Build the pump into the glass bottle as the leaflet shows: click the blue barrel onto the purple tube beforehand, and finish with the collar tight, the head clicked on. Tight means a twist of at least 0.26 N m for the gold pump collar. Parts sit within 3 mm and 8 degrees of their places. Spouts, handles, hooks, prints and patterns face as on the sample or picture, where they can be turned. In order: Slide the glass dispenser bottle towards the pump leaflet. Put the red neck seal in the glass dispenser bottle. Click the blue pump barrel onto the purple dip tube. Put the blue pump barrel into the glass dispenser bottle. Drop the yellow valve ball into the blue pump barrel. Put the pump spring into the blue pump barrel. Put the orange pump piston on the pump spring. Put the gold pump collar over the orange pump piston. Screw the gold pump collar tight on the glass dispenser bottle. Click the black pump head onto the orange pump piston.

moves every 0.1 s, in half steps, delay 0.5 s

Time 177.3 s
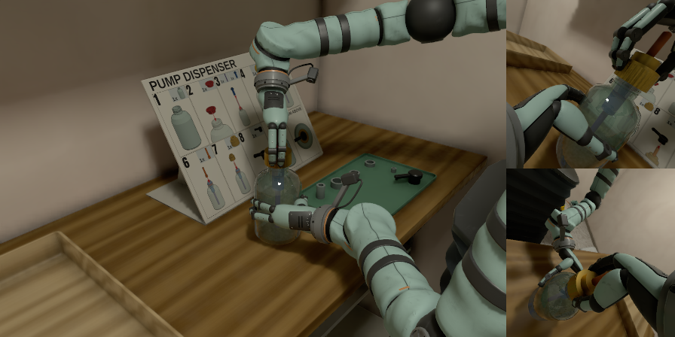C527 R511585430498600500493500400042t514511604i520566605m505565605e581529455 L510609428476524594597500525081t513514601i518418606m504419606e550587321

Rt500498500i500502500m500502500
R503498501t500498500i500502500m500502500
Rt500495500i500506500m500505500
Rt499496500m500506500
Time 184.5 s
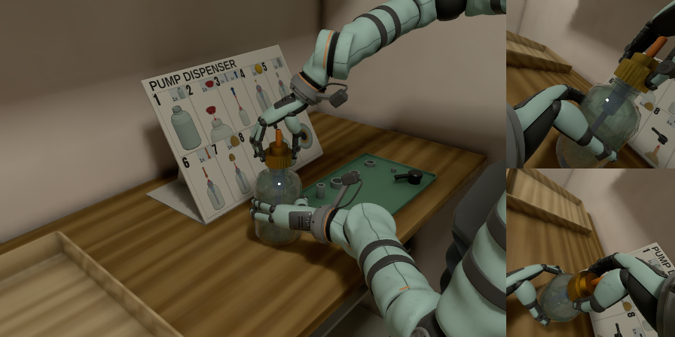C527 R511585431501600499402501522042t512509605i520564605m505564605e592522469 L510609428476524594597500525081t513514601i518418606m504419606e550587321

R503498498502586499500
R503496498502564499500
R504496500501534497500t504527495m500488496
hold
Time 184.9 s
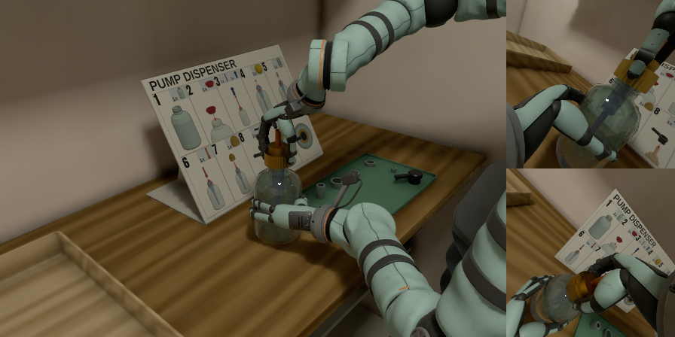C527 R511585431500600499450501586042t511509605i520564605m505563605e580522456 L510609428476524594597500525081t513514601i518418606m504419606e550588321

hold
hold
R503496498500498500500t503518498i499491499m500492498
R503498498500496500500t501504500i500498500m500498500
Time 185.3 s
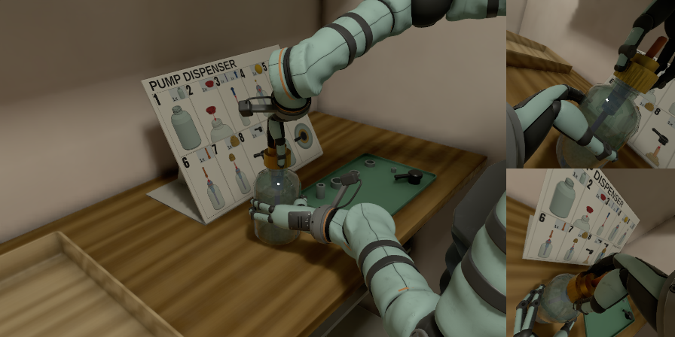C527 R511585431500600500496500600042t511509605i520564605m505563605e574520445 L510609428476524594597500525081t513514601i518418606m504419606e550588321

R502498499500494500500t500499500i500501500m500501500
R502496499500488500500t499498500i500501500m500501500
R502498499500466500500t499498500i500502500m500502500
R502498499500442500500t500498500i500502500m500502500
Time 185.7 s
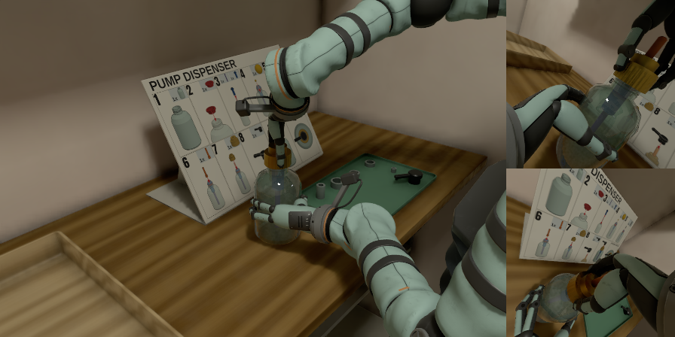C527 R511585431500600500496500600042t511509605i520564605m505563605e573520445 L510609428476524594597500525081t513514601i518418606m504419606e550588321

R501496502498418501500t500497500i500506500m500507500e541504564
R501498502498402501500t501499500
R502498499500396500500t501501500
R502498499500394500500m500501500e556504563
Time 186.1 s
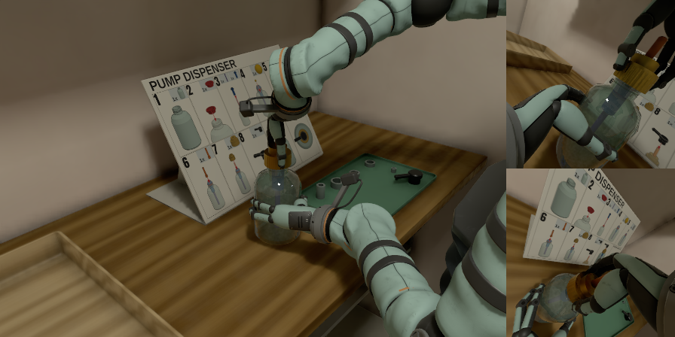C527 R511585431500600500486500599047t511506605i520566606m505565606e574520446 L510609428476524594597500525081t513514601i518418606m504419606e550588321

R502498499498394501500t501502500
R501496497498394501500
R501496497497400499500
R501498497497408499500
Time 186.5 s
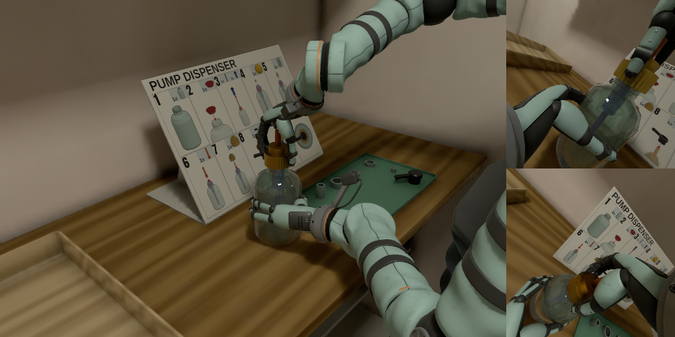C527 R511585431501600500429501570054t511504605i520571606m505572606e582521459 L510609428476524594597500525081t513514601i518418606m504419606e550587321

R500496500498412501500
R500496500498410501500
R501496497498406501500
R503498496498398501500
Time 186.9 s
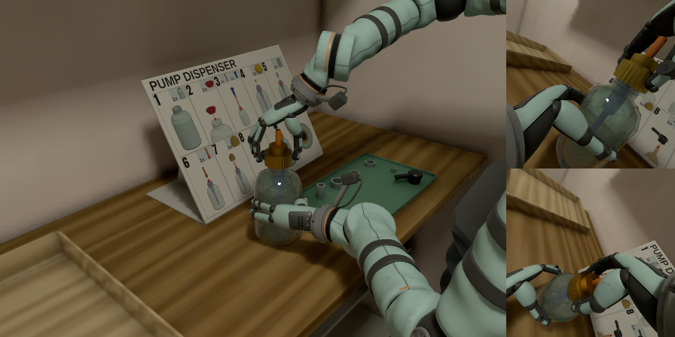C527 R511585431501600501400501496053t512506605i520572606m505572606e593521470 L510609428476524594597500525081t513514601i518418606m504419606e550587321

R503498496498400501500
R503496494498414501500
R503496494500438500500
R503496496503470501500
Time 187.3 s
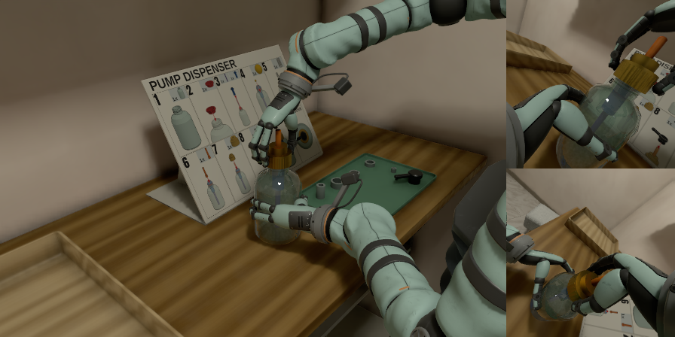C527 R511585431501600501426501433053t512506605i520572606m505572606e594523471 L510609428476524594597500525081t513514601i518418606m504419606e550587321

R502496499503492501500
Rt500501500
hold
hold
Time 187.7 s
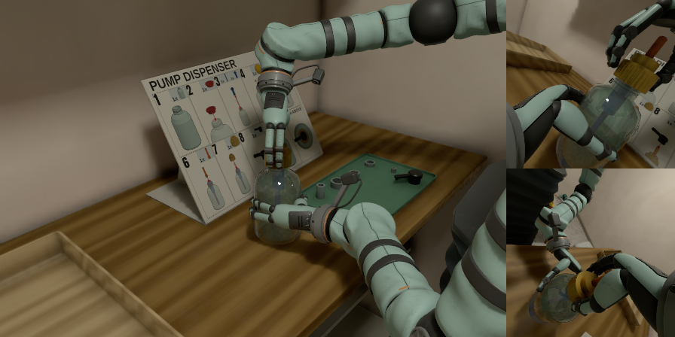C527 R511585430500600499490499400053t512506605i520572606m505572606e582530455 L510609428476524594597500525081t513514601i518418606m504419606e550587321

R502496499502502499500t500501500m500498500
R502496499500504500500t500504500i500496500m500495500
R503498501500508500500m500495500
R504498500500514500500t500501500m500495500
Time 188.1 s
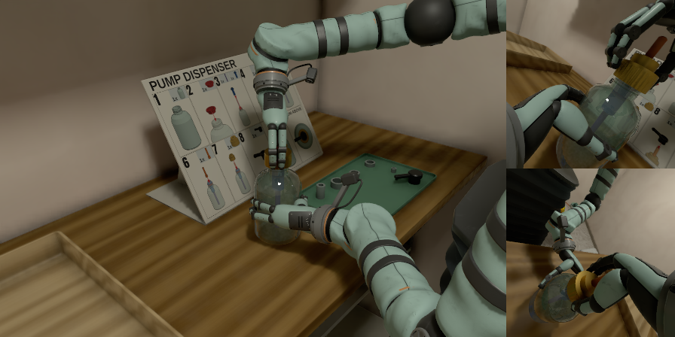C527 R511585430500600499494499400053t513506605i520572606m505572606e581530453 L510609428476524594597500525081t513514601i518418606m504419606e550587321

R503496498500532500500t500499500i500496500m500494500
R502496499500558500500i500495500m500494500e541494553
R501498502500582500500m500500499
R502498503503598501500t501500500i500494500
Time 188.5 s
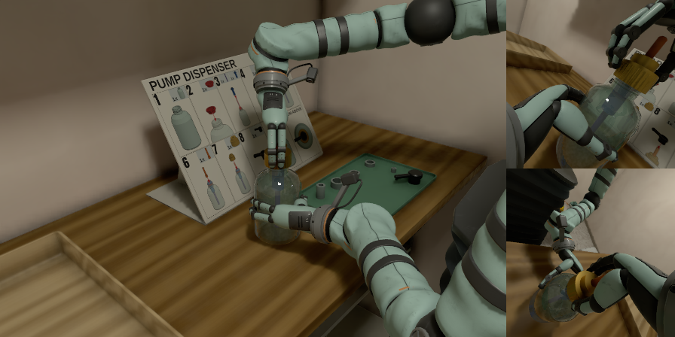C527 R511585430500600500490500400048t513508605i520569606m505568606e581530454 L510609428476524594597500525081t513514601i518418606m504419606e550587321

R504498503501596502500t501509499i499496499m500495498
R503498501498590501500t502519498i499491498m500489498
R502498499498586501500t502526496i498487497m500486497
R503498498500584500500e498490501
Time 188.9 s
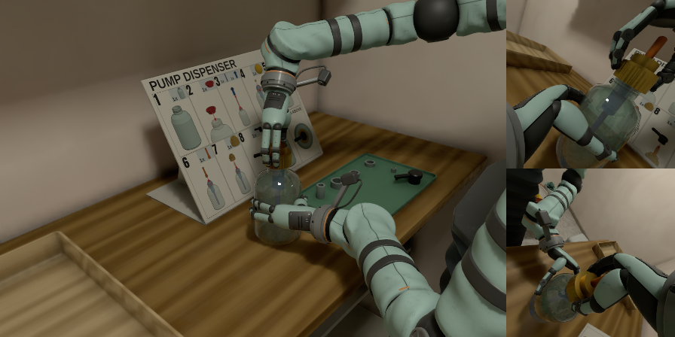C527 R510585430501600500450501413046t512506605i520565606m505564606e590528465 L510609428476524594597500525081t513514601i518418606m504419606e550587321

R502498499500586500500t502526495i498486497m499486496
R501498502501594502500t503525495
R503498501501604502500
R503498501503608501500
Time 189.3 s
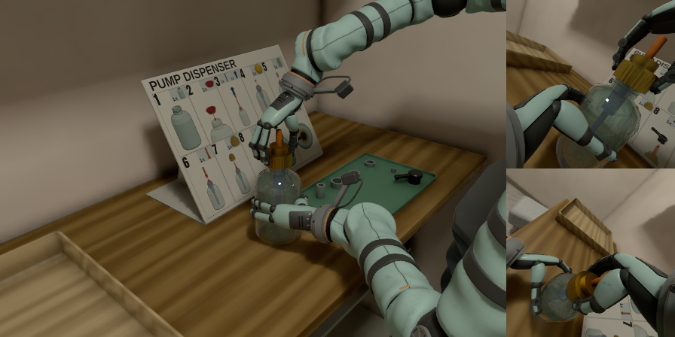C527 R511585431501600500406501466043t512509604i520564605m505564605e593517471 L510609428476524594597500525081t513514601i518419606m504419606e550587321

R502498499502608499500
R502498499502608499500e443494427
R503498498502604499500
R503496498503590498500e453482423
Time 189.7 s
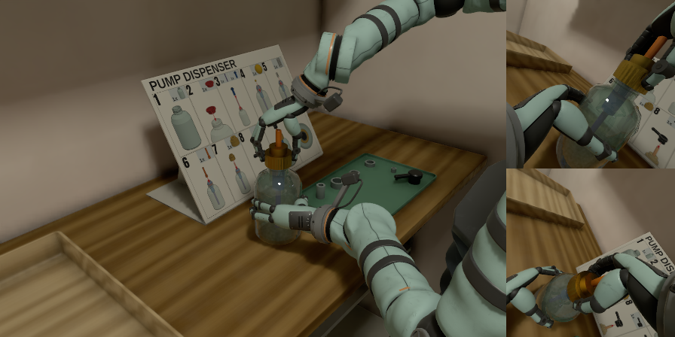C527 R511586431500600499407501537042t511509604i520564605m505564605e589520467 L510609428476524594597500525081t513514601i518419606m504419606e550588321

R503496498503570498500
R503496498502540499500
hold
hold
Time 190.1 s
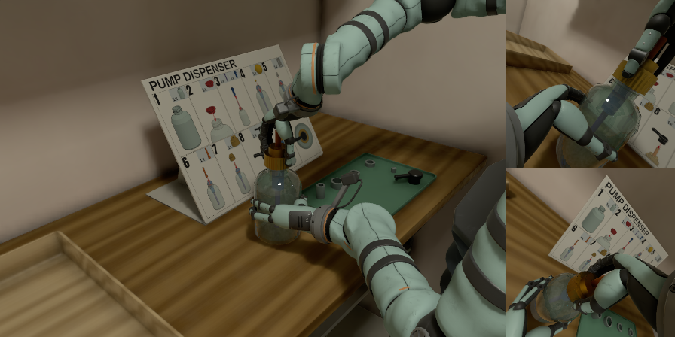C527 R511586431500600499463501593042t511509604i520564605m504563605e578519452 L510609428476524594597500525081t513514601i518419606m504419606e550587321

R503496501500498500500t502519497i499490498m500490497
R503496501500496500500t501507500i500497500m500496500
R502496499500494500500t500499500i500501500m500501500
R502496499500488500500t500499500i500501500
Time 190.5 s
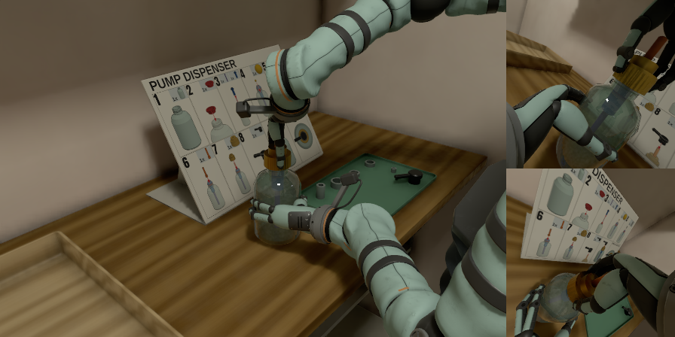C527 R511586431500600500496500600042t511509604i520564605m504563605e573517444 L510609428476524594597500525081t513514601i518419606m504419606e550587321

R502498499500466500500t500499500i500502500m500502500
R502498499500442500500t500498500i500502500m500502500
R501498502500418500500t500496500i500506500m500507500
R500498500498402501500t501498500m501507500
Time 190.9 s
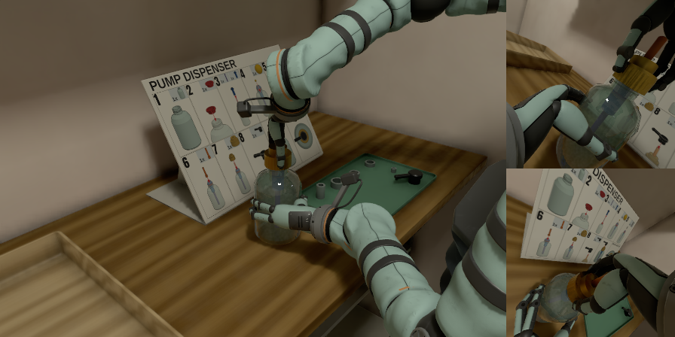C527 R511586431500600500493500600044t512507604i520565605m504564606e573517445 L510609428476524594597500525081t513514601i518418606m504419606e550587321

R502496499498396501500t501500500e556506572
R502496499498392501500t501503500i500501500m501502500
R502498499498392501500
R502498499498394501500e538492539
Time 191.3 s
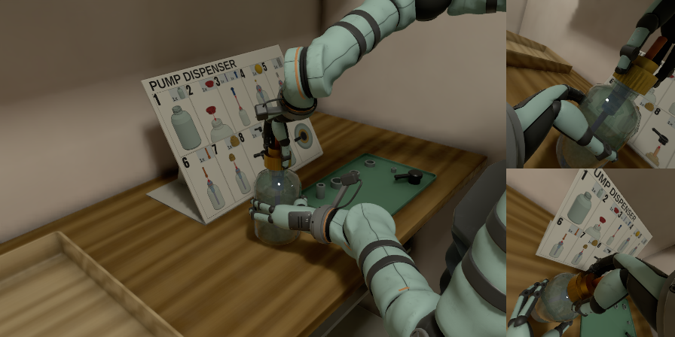C527 R511586431501600500452500588050t512505604i520568605m504567606e579519454 L510609428476524594597500525081t513514601i518419606m504419606e550587321

R503498496500402500500
R501496497498410501500
R499496498498416501500e506518503
R497496499498416501500e502558492
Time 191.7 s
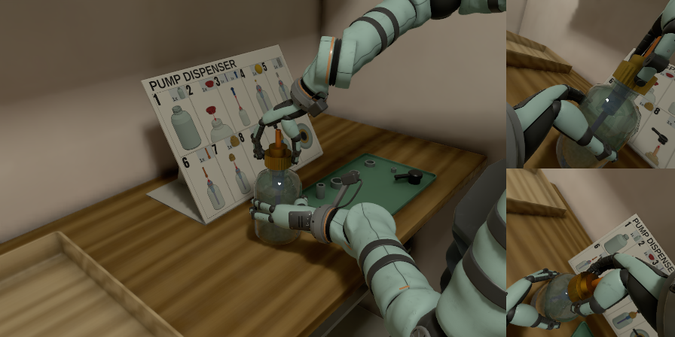C527 R511586431501600500406501535054t512505604i520572605m505572605e588519465 L510609428476524594597500525081t513514601i518419606m504419606e550587321

R500496500497410499500
R503496498498402501500
R504498495499398503500
R503498494498410501500
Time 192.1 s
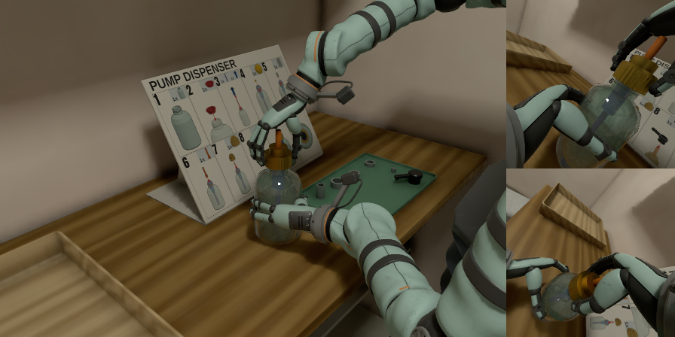C527 R511586431501600501407501463053t513507604i520572605m505572605e593517471 L510609428476524594597500525081t513514601i518419606m504419606e550587321

R502496495500432500500
R503496496503464501500
hold
hold
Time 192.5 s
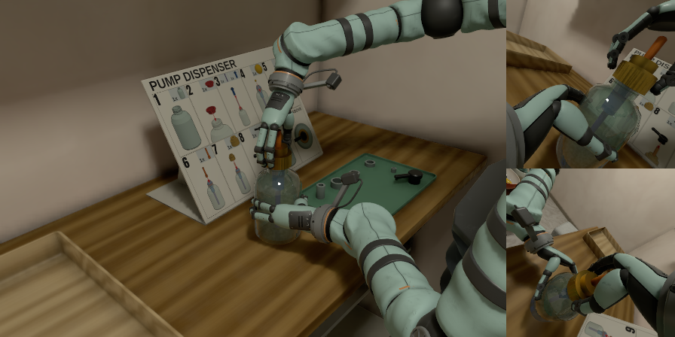C527 R511586431500600500463500407053t513507604i520572605m505572605e588530462 L510609428476524594597500525081t513514601i518419606m504419606e550587321

hold
hold
Rt500501500m500499500
Rt500505500i500495500m500495500
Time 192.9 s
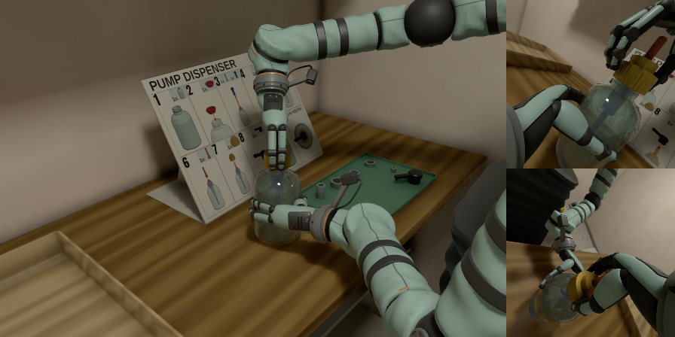C527 R511586430500600499494499400053t513507604i520572605m505572605e581530454 L510609428476524594597500525081t513514601i518419606m504419606e550587321

R502496499500504500500
R502496499500508500500t500501500i500495500m500495500
R503498498500512500500t500499500i500495500m500495500
R503498501500532500500i501500500m500495500
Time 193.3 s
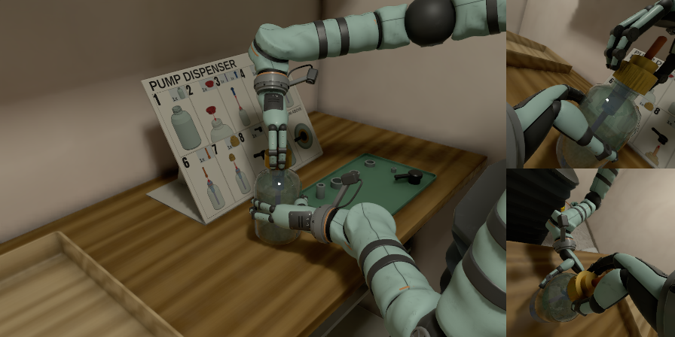C527 R511586430500600500493500400053t513507604i520572605m505572605e581530454 L510609428476524594597500525081t513514601i518419606m504419606e550587321

R501496502500558500500i500501500m500495500
R503498501500582500500t500505500i500498500m500498499e552486565
R502498503500598500500t501515499i499492499m500494498
R504498503500598500500t502524497i499488498m500490497
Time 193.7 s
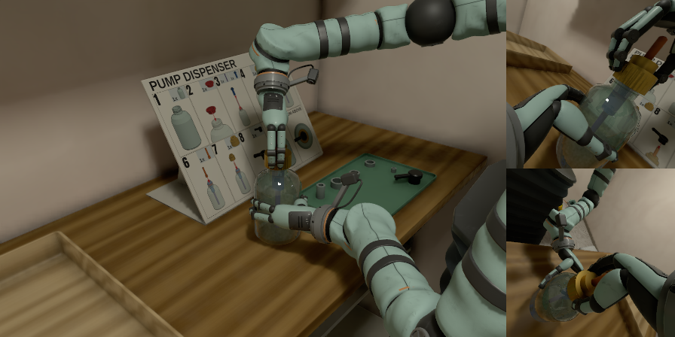C527 R511586430500600500488500401047t512507604i520566605m505566606e582530455 L510609428476524594597500525081t513514601i518419606m504419606e550587321

R503498501501590502500t502526495i499487497m500488496
R503498498498584501500t502526495i499486497m499486496e500454509
R503498496498584501500e501498502
R502496499500588500500t503525495
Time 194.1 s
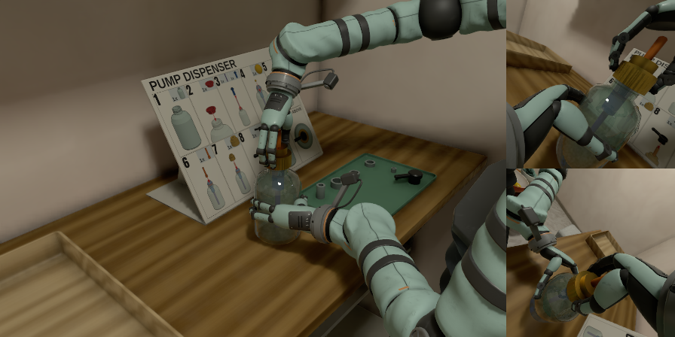C527 R511586431501600501435501424044t512508604i520566605m505565605e592527468 L510609428476524594597500525081t513514601i518419606m504419606e550587321

R503496501500596500500t504525495
R502498499501604502500
R502496499501608502500
R502496499502608499500
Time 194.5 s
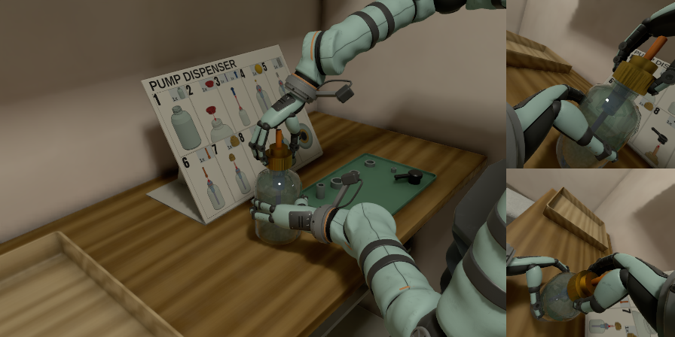C527 R511586431501600500402501481042t511510604i521565605m505564605e594519471 L510609428476524594597500525081t513514601i518419606m504419606e550587321

R502498499502606499500
R503498498502604499500e444488421
R503496498503590498500
R503496498503572498500
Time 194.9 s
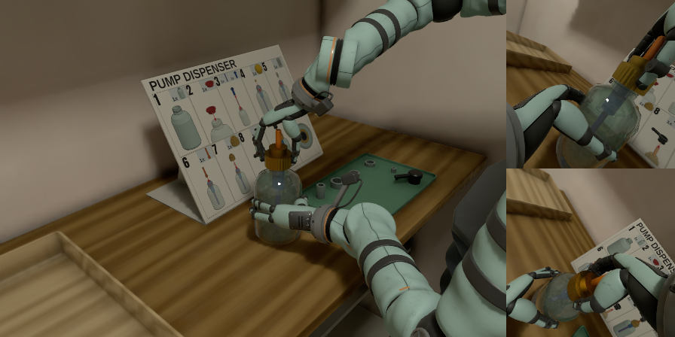C527 R511586431500600499417501556042t511510604i521565605m505564605e587522464 L510609428476524594597500525081t513514601i518419606m504419606e550588321

R503496498502540499500t505527495i498487498m500488497
R504496500500514500500
hold
hold
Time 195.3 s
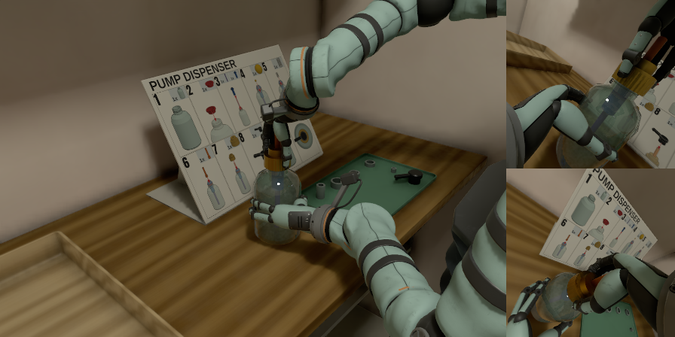C527 R511586431500600500478500598042t511509604i521564605m505563605e576520449 L510609428476524594597500525081t513514601i518418606m504419606e550587321

R502498499499498498500t503520497i499490498m500491497
R502498499499496498500t501507500i500497500m500497500
R502498499502492499500t500499500i500501500m500501500
R502498499500488500500i500501500m500501500
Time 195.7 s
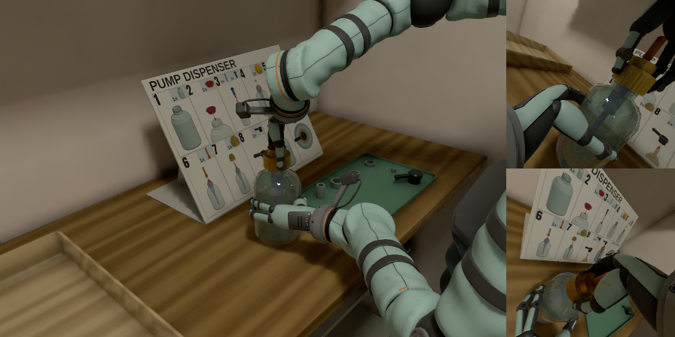C527 R511586431499600500496500600042t512509604i520564605m505563605e573520444 L510609428476524594597500525081t513514601i518418606m504419606e550587321

R502498499500466500500t500499500i500502500m500502500
R502498499500442500500t500498500i500502500m500502500e522498543
R501496502500418500500t500496500i500506500m500507500
R501496502500402500500t500497500i500505500m501508500
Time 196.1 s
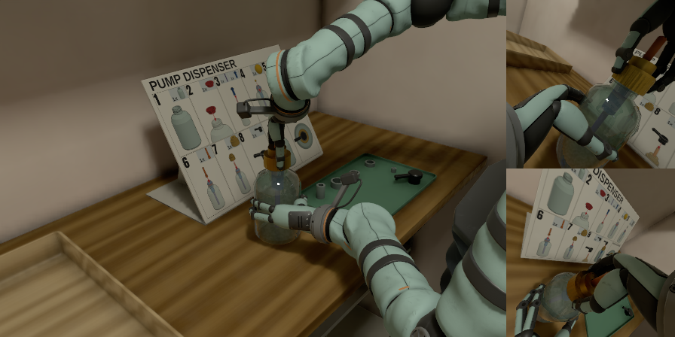C527 R511586431500600500494500600044t513508605i520565606m505564606e574520445 L510609428476524594597500525081t513514601i518418606m504419606e550587321

R502498499498396501500t500499500m501505500
R502498499498394501500t500502500i500501500e557504565
R502496499498392501500
R501496497497394499500t500503500m500499500
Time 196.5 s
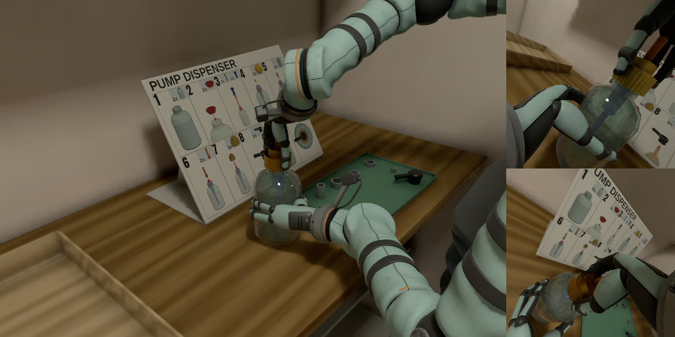C527 R511586431500600500461500592048t512506605i520568606m505567606e576520450 L510609428476524594597500525081t513514601i518419606m504419606e550587321

R501498497497402499500
R501498497498410501500
R499496498498414501500
R497494499498416501500e501550490
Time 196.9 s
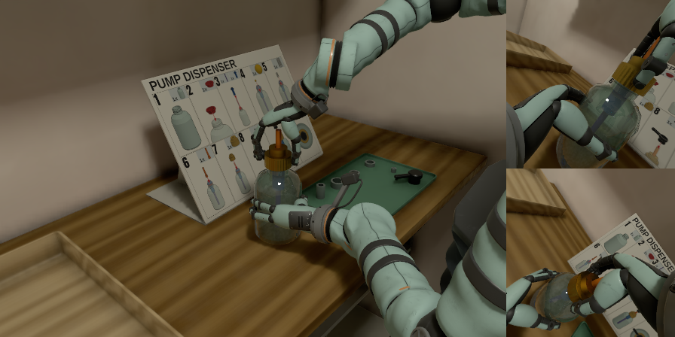C527 R511586431501600500403501525054t512505605i520572606m506573606e591521468 L510609428476524594597500525081t513514601i518419606m504419606e550587321

R501496497498412501500
R503498498500402500500
R503496496498398501500
R503496494498410501500
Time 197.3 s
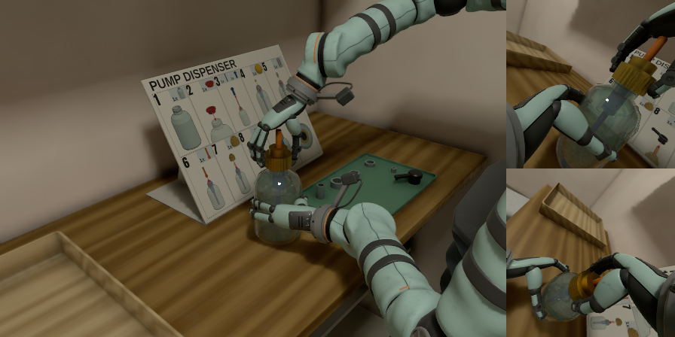C527 R511587431501600501407501463052t512507605i520572606m506572606e594519471 L510609428476524594597500525081t513514601i518419606m504419606e550587321

R504496495501432502500
R503496498501464502500
R503498498502490499500
hold
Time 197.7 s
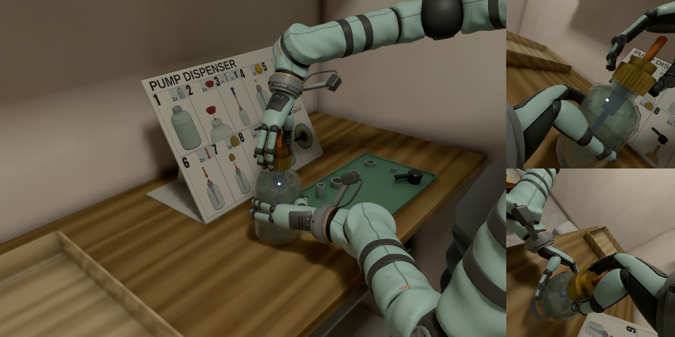C527 R511586431501600500463500407052t512507605i520572606m506572606e588531462 L510609428476524594597500525081t513514601i518419606m504419606e550587321

R503496501
Rt500499500i500497500m500496500
R502496499500502500500i500496500m500495500
R501496497500504500500i500496500m500495500
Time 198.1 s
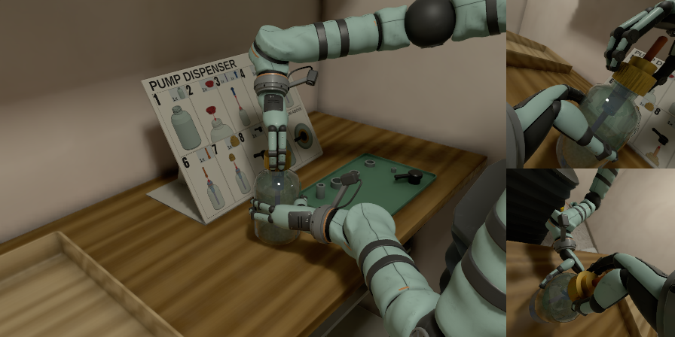C527 R511586430500600499494499400052t512507605i520572606m506572606e581531453 L510609428476524594597500525081t513514601i518419606m504419606e550587321

R501496497501506502500i500496500m500494500
R502498499501514502500i500495500m500494500
R503498501500536500500i500495500m500494500
R503498501500562500500i500495500m500499499
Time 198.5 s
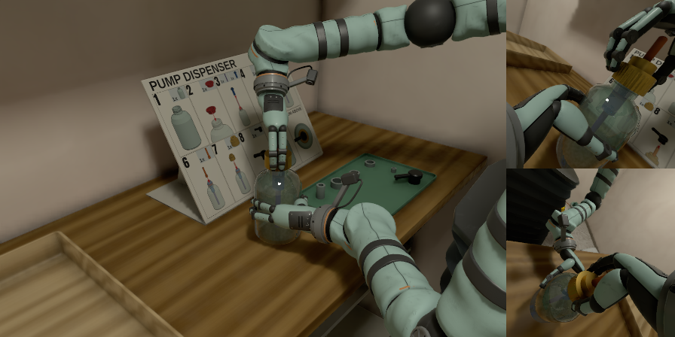C527 R511586430500600499493499400050t512506605i520570606m505569606e581530453 L510609428476524594597500525081t513514601i518419606m504419606e550587321

R502498503502584499500t501505500i500497500m500497499e552486565
R502498503500598500500t501516499i499494499m500493498
R504498503498598501500t502525497i499489498m499488497
R503498501498592501500t502526496i499488497m499487496
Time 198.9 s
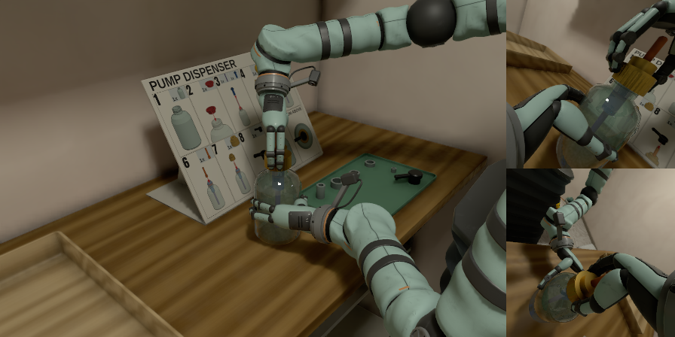C527 R511586430500600500483500401047t512506605i520566606m506564606e582531455 L510609428476524594597500525081t513514601i518419606m504419606e550587321

R503498498500588500500t503526496i499486497m499485496e499458507
R503498498500588500500e499498498
R502498499501592502500m500485495
R502498499501600502500t503525495i498486497
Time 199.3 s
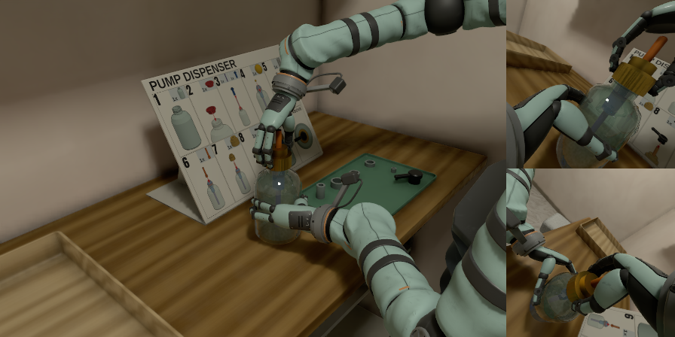C527 R511586431501600501421501439043t512508605i520564606m506563605e594525470 L510609428476524594597500525081t513514601i518419606m504419606e550588321

R503498501501606502500
R502498499501608502500
R501498497502608499500e442500434
R503498498502608499500
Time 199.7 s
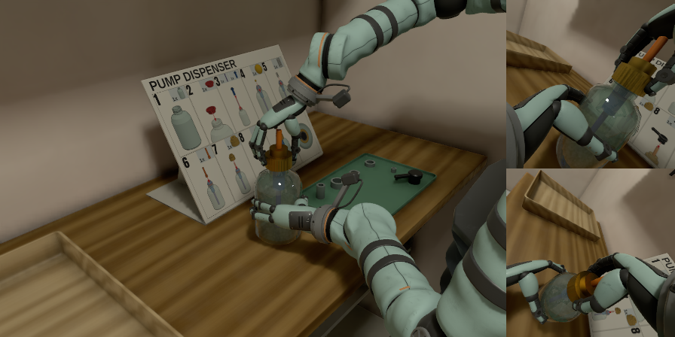C527 R511587431501600500400501494042t511509605i521564605m505563606e594520471 L510609428476524594597500525081t513514601i518419606m504419606e550587321

R505496497502600499500e445486423
R503496496502584499500
R503496496502562499500
R503496498502532499500
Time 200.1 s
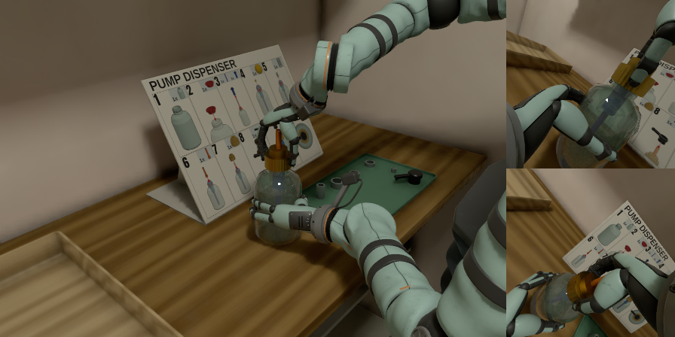C527 R511587432500600499434501575042t511508604i520563605m505562605e583523459 L510609428476524594597500525081t513514601i518419606m504419606e550587321

hold
hold
R502496499500498500500t503516499i499492499m500492498
R502496499500496500500t500503500i500499500m500498500
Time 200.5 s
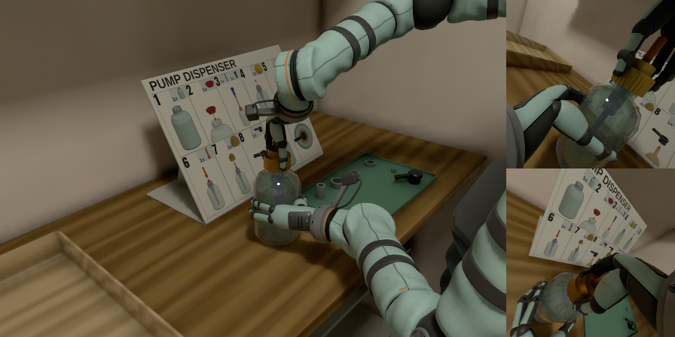C527 R511587431500600499492501600042t511508604i520563605m505562605e574521445 L510609428476524594597500525081t513514601i518419606m504419606e550587321

R501496497500494500500t500499500i500501500m500501500
R501498497500488500500t500499500i500501500m500501500
R502498499500466500500t500498500i500502500m500502500
R502496499500442500500t500497500i500502500m500502500
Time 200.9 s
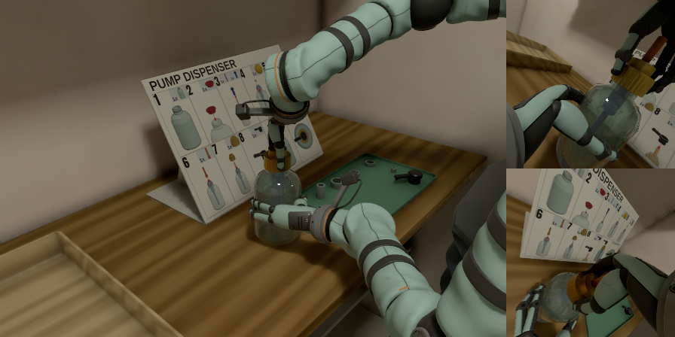C527 R511587431500600500495500600042t511508604i520563605m505562605e574521444 L510609428476524594597500525081t513514601i518419606m504419606e550587321

R502498499500418500500t501496500i500507500m500508500
R500498500498400501500t501499500m500508499e550504573
R500496500498394501500t501502500i500504500
R502496499500394500500t501503500m500501500
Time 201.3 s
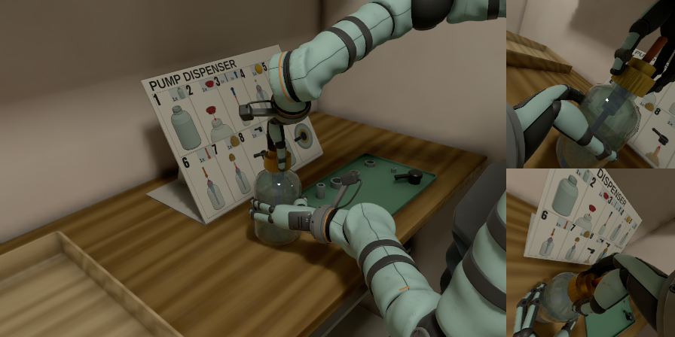C527 R511587431500600500482500598047t511506604i520566606m505565606e575521447 L510609428476524594597500525081t513514601i518419606m504419606e550587321

R502498499498394501500t501503500m500499500
R502498499498396501500e539488540
R502498499498400501500
R501496497497408499500
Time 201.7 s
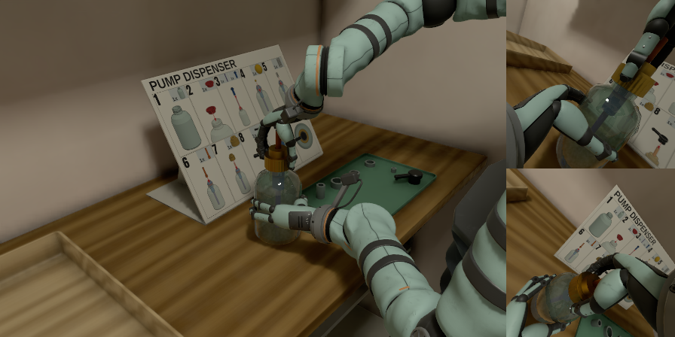C527 R511587431501600500422501562056t512504604i520572606m505573605e585522462 L510609428476524594597500525081t513514601i518419606m504419606e550587321

R499494498498412501500e504516500
R497496499498412501500e499558487
R500498500500410500500
R503498498498402501500
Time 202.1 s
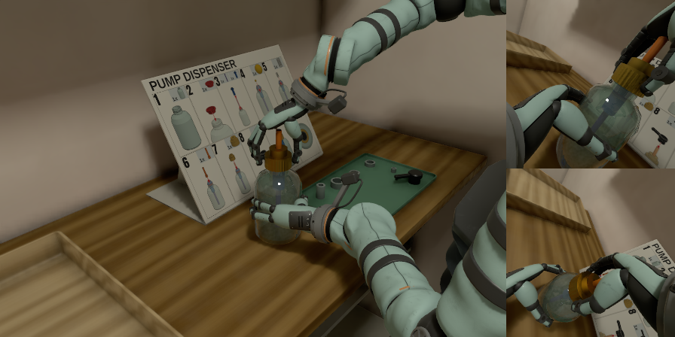C527 R511587431501600501401501487053t512506604i520572606m505572605e593520471 L510609428476524594597500525081t513514601i518419606m504419606e550588321

R504496495498400501500
R503496494498412501500
R503498494500436500500
R503496496503466501500
